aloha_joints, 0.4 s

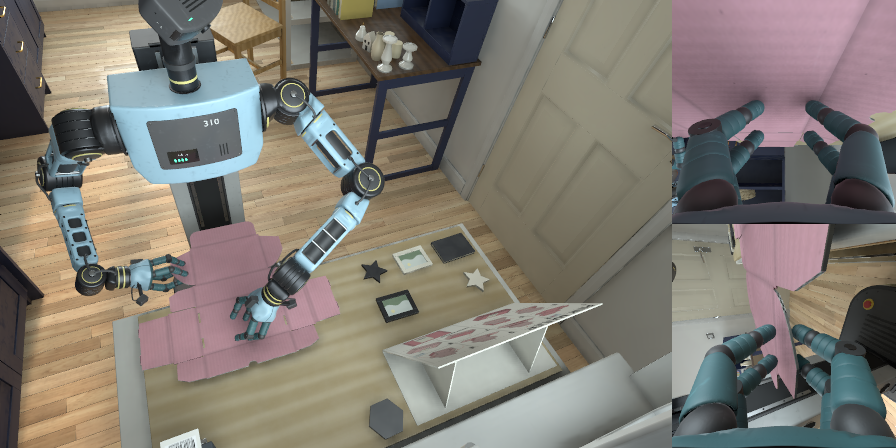R joints -40 26 3 112 -87 80 -106, 200 -129 15, -6 92 -38, 3 -38 -93, 15, tips 19 -15 131, 19 15 131, -19 14 131, -19 -15 131. L joints 53 35 -81 95 -98 51 48, 430 -3 40, -1 -59 -81, 100 -3 1, 40, tips 19 29 131, 19 -27 131, -19 -30 131, -19 30 131. Torso joints 677. Base. Camera 934 -27 1051, -57 29 -77, 36 93 8
[0.924, 0.616, -1.409, 1.657, -1.705, 0.884, 0.836, 0.36, 0.019, 0.029, 0.131, 0.019, -0.027, 0.131, -0.019, -0.030, 0.131, -0.019, 0.030, 0.131, -0.696, 0.459, 0.050, 1.958, -1.520, 1.388, -1.851, 0.13, 0.019, -0.015, 0.131, 0.019, 0.015, 0.131, -0.019, 0.014, 0.131, -0.019, -0.015, 0.131, 0.677, 0.000, 0.000, 0.000]

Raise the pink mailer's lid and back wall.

[0.905, 0.616, -1.419, 1.654, -1.718, 0.864, 0.834, 0.59, 0.019, 0.029, 0.131, 0.019, -0.054, 0.132, -0.019, -0.030, 0.131, -0.019, 0.030, 0.131, -0.724, 0.522, 0.150, 1.860, -1.350, 1.497, -1.773, 0.12, 0.019, -0.015, 0.131, 0.019, 0.015, 0.130, -0.019, 0.015, 0.132, -0.019, -0.015, 0.131, 0.676, 0.000, 0.000, 0.000]
